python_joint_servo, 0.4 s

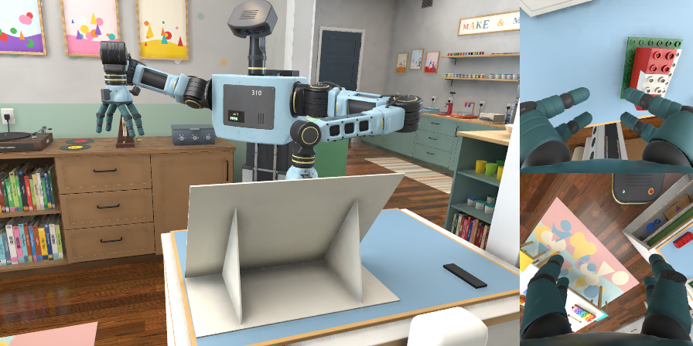R joints 125 65 -108 110 -72 98 135, 426 -280 273, 0 0 -100, 0 100 0, 112, tips 19 -66 131, 19 66 131, -19 66 131, -19 -66 131. L joints 81 80 -94 132 -99 81 -8, 350 278 87, 0 -1 -100, 49 -87 1, 38, tips 19 27 111, 19 -27 112, -19 -26 111, -19 26 111. Torso joints 711. Base. Camera 1247 550 460, -88 -39 -27, -41 91 3
right.servo_j([2.176, 1.127, -1.881, 1.926, -1.250, 1.710, 2.352])
right.gripper.move(0.112)
right.move_thumb(0.019, -0.066, 0.131)
right.move_index(0.019, 0.066, 0.131)
right.move_middle(-0.019, 0.066, 0.131)
right.move_ring(-0.019, -0.066, 0.131)
left.servo_j([1.416, 1.403, -1.637, 2.307, -1.735, 1.416, -0.144])
left.gripper.move(0.038)
left.move_thumb(0.019, 0.027, 0.111)
left.move_index(0.019, -0.027, 0.112)
left.move_middle(-0.019, -0.026, 0.111)
left.move_ring(-0.019, 0.026, 0.111)
torso.move(0.711)
base.move(0.000, 0.000, 0.000)

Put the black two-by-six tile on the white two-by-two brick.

right.servo_j([2.175, 1.125, -1.881, 1.923, -1.251, 1.709, 2.352])
left.servo_j([1.382, 1.702, -1.601, 2.154, -1.671, 1.377, -0.533])
left.move_thumb(0.019, 0.026, 0.111)
left.move_middle(-0.019, -0.027, 0.111)
left.move_ring(-0.019, 0.027, 0.112)
base.move(0.000, 0.000, -0.001)
